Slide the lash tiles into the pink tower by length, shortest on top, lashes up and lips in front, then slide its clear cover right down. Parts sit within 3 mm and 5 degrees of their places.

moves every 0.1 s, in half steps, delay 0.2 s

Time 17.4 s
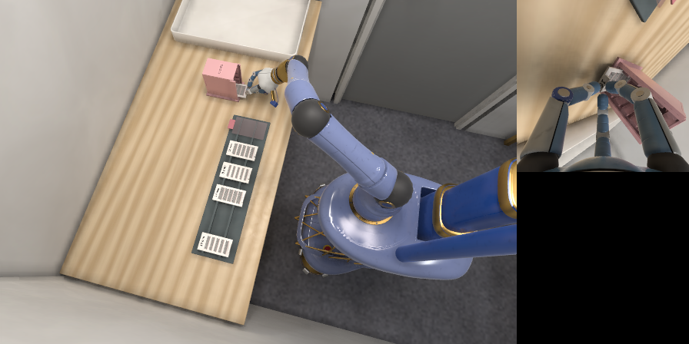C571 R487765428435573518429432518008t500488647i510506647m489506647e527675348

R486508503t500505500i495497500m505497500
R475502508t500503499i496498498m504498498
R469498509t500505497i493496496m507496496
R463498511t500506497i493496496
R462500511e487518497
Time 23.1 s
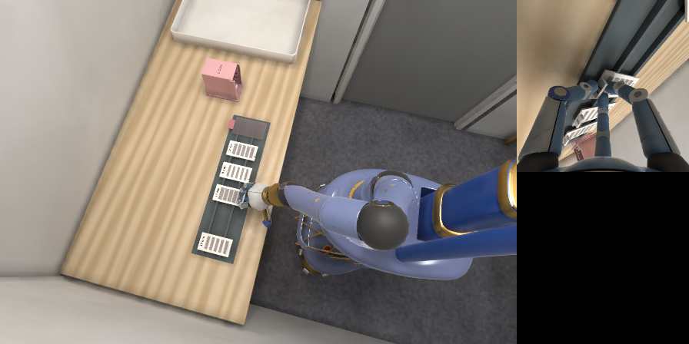C571 R477765318441579517424439522009t500483647i509505647m491505647e553651275

R500462500t500505498i494496496m506496496
R500458502t500506498i493496495m507496495
R500462500t500508498i492495495m508496495
R500478498t500507498
R500492500
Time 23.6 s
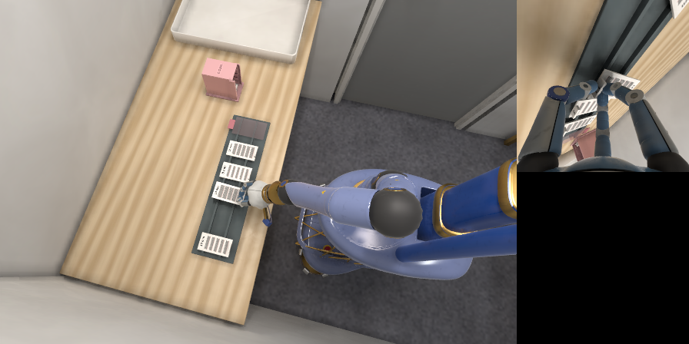C571 R477758318441579517424439522004t500483646i506503646m494503646e560644284

hold
hold
R508502527
R515502554
R520502577
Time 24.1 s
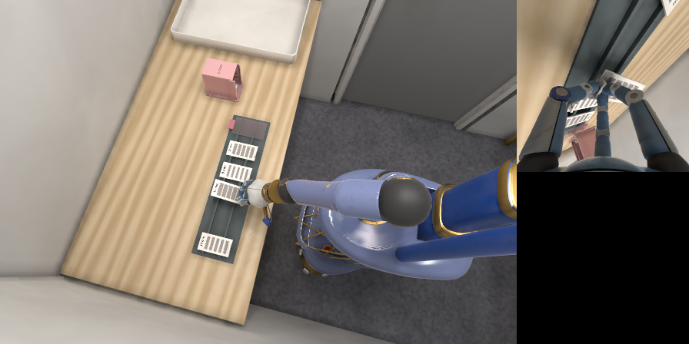C571 R477756318441579517424439522003t500484647i506503647m494503647e561643286

R523504589e477498534
R526504592
R526504592
R525502595
R525502597e464512539
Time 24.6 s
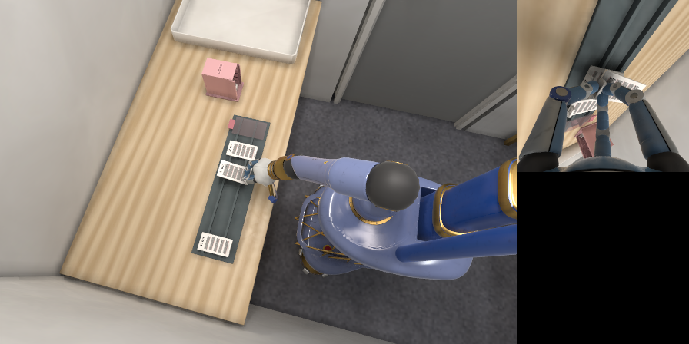C571 R483757341441579517424439522003t500484647i506503647m494503647e555643297

R527502596500502502500
R525502595
R525502595
R525504597501500498500e459524551
R525504597500500492500e458528549
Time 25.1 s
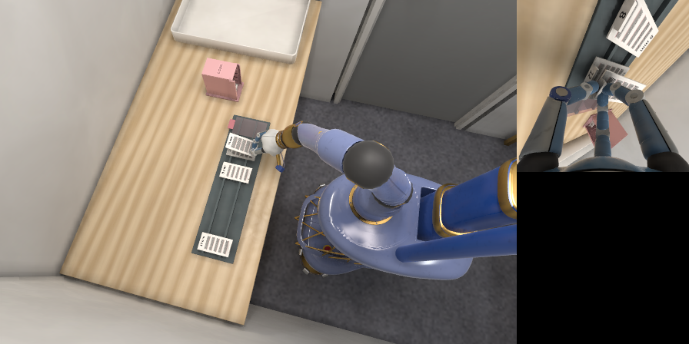C571 R490758368441579517424438522003t500484647i506503647m494503647e545647309

R523502597499500488500e463530550
R524500599497502480500e465536550
R524500599495502472500e460542547
R523500597495500470500e456550548
R523500595496500474500
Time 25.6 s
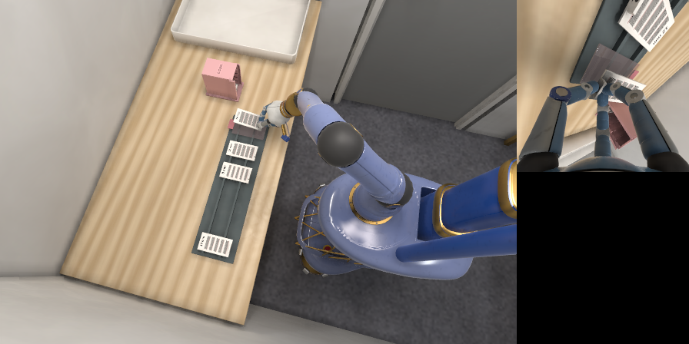C571 R497759395451586515417449523003t500484647i506503647m494503647e534656323

R516502587498502482500
R510504576500502490500
R505504563
R502502551502500501500
R501500529
